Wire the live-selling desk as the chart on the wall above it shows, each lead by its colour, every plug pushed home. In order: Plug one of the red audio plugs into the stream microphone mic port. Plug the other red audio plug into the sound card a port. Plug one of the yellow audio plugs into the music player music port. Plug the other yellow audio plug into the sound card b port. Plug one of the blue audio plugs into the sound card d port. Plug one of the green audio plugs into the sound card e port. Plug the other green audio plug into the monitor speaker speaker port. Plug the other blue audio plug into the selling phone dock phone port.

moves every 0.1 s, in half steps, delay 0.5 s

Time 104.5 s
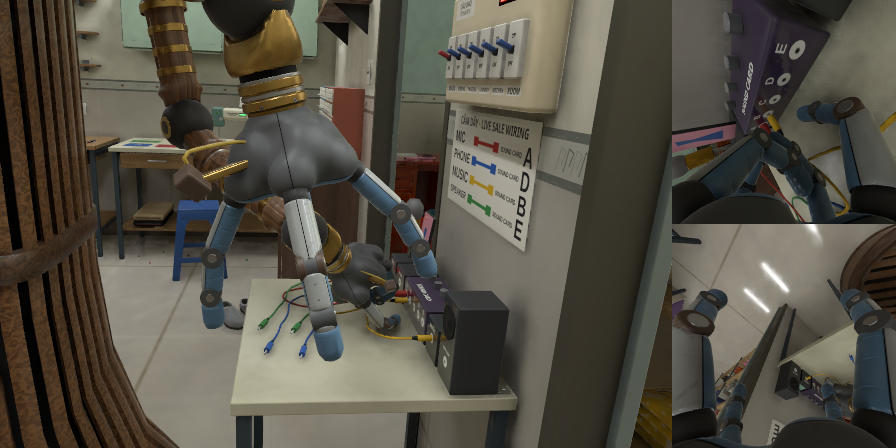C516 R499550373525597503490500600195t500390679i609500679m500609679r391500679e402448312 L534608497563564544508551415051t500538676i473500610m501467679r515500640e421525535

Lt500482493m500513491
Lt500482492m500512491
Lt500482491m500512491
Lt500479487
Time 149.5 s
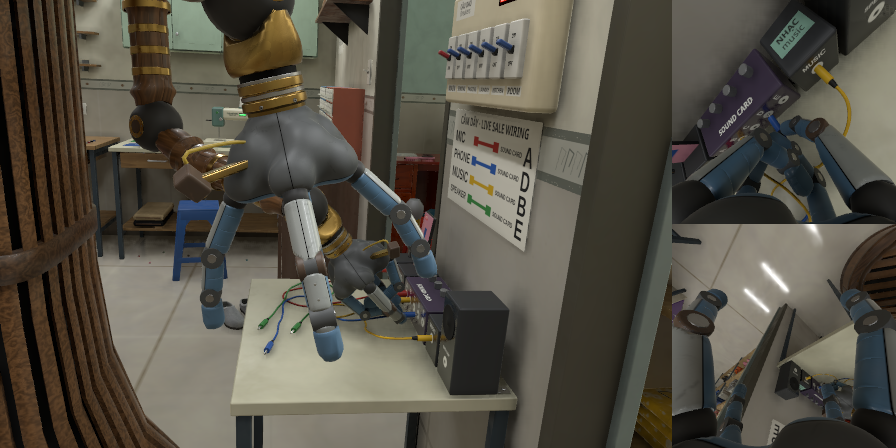C516 R498550373525597503490500600195t500390679i609500679m500609679r391500679e402448312 L536607480566575506510500400001t500506675i473500610m499486671r515500640e406527532

L516496506
L517496504
L516496503
L508496507
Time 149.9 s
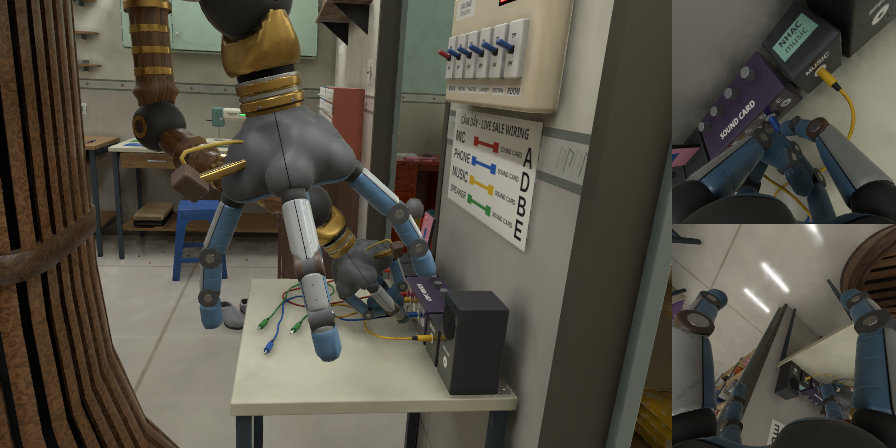C516 R498550373525597503490500600195t500390679i609500679m500609679r391500679e402448312 L538607481566575506509500400001t500505675i473500610m499485671r515500640e407527532

L499496507
hold
hold
L502496504
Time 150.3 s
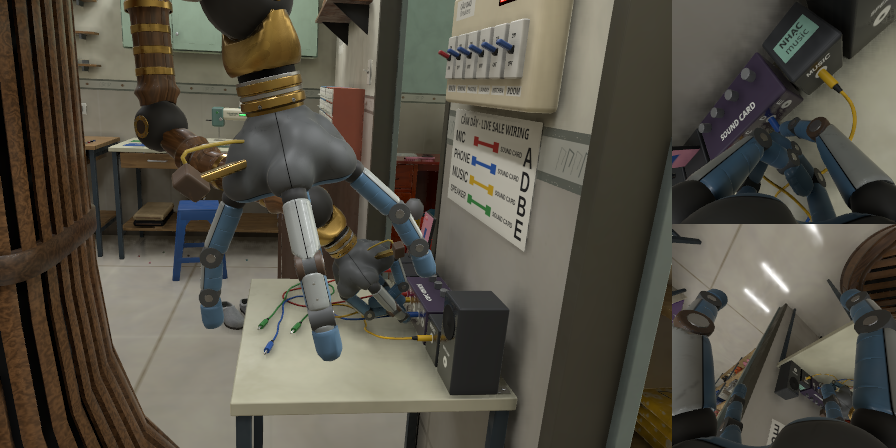C516 R498550373525597503490500600195t500390679i609500679m500609679r391500679e402448312 L538607480566575506509500400001t500505674i473500610m498484671r515500640e408527532

hold
Lt500507503m500496499
Lt500511503m500494500
Lt500511503m500494500
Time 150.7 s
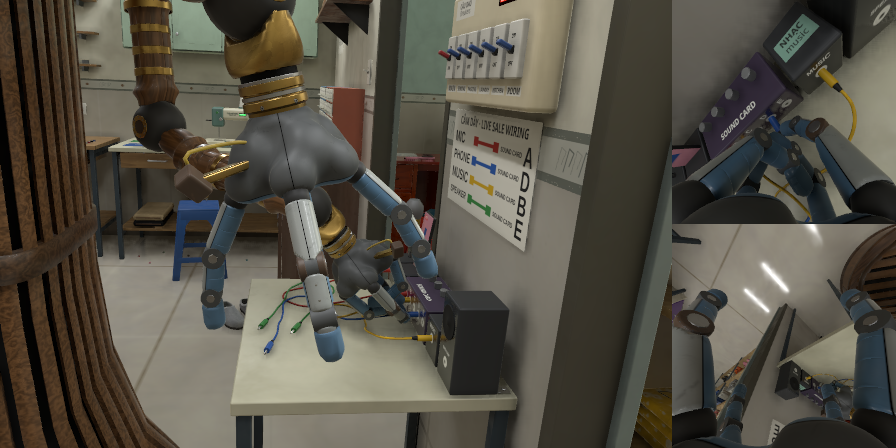C516 R499550373525597503490500600195t500390679i609500679m500609679r391500679e403448312 L537607481566575506509500400001t500505675i473500610m499485671r515500640e407527532

Lt500511503m501491503
Lt500511502m501491505
Lt500511502m500497504
Lt500505500m500501502
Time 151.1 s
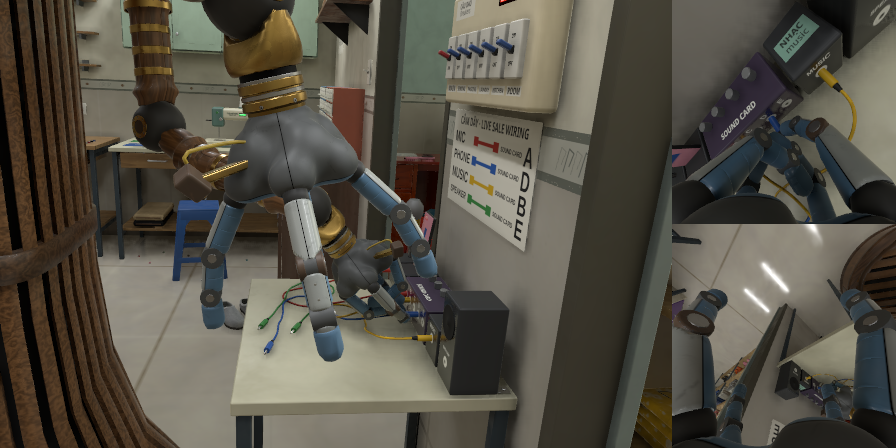C516 R499550373525597503490500600195t500390679i609500679m500609679r391500679e402448312 L537607481566574506509500400002t500506675i473500610m499485670r515500640e407527532

Lt500499499m500502502
Lt500497497m500500502
Lt500497498m500499503
Lt500497498m500498503
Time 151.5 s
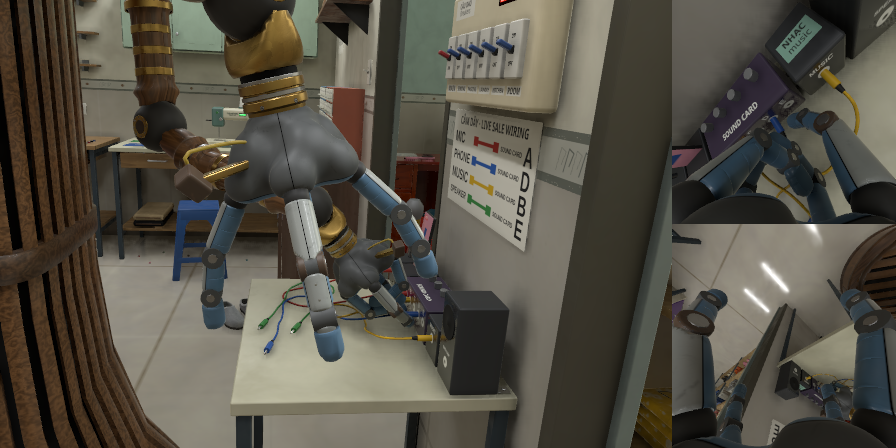C516 R499550373525597503490500600195t500390679i609500679m500609679r391500679e402448312 L538606481567574506509500400030t500524679i473500610m500474674r515500640e407527532

Lt500496497
hold
L496498502t500497497
L492496501t500497497
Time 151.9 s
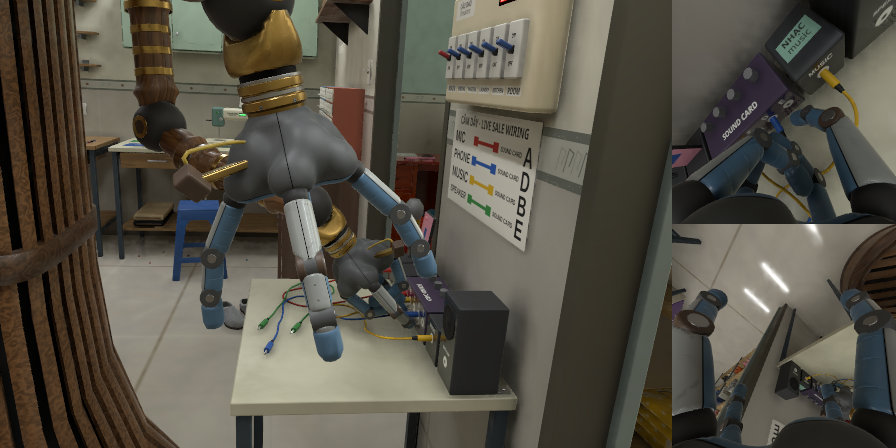C516 R499550373525597503490500600195t500390679i609500679m500609679r391500679e402448312 L538606481567574506509500400030t500524677i473500610m500474677r515500640e407527532

L486492501t500498498
L476482500t500499500
L466474500t500499499
L463470500499506504500t500499498
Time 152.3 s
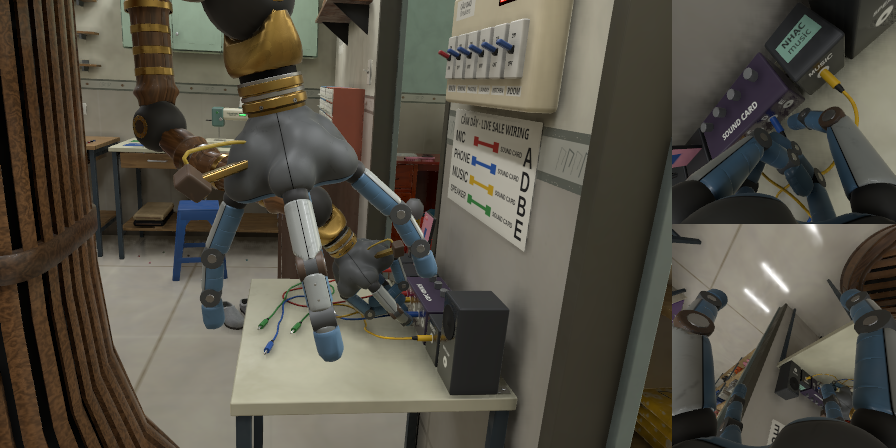C516 R499550373525597503490500600195t500390679i609500679m500609679r391500679e402448312 L538606481567574506509500400028t500520674i473500610m500473679r515500640e407527532

L463468503501514508500t500501499e452498482
L464468505501520514500t500500499
L465468504501524517500t500499498
L466468502501528517500
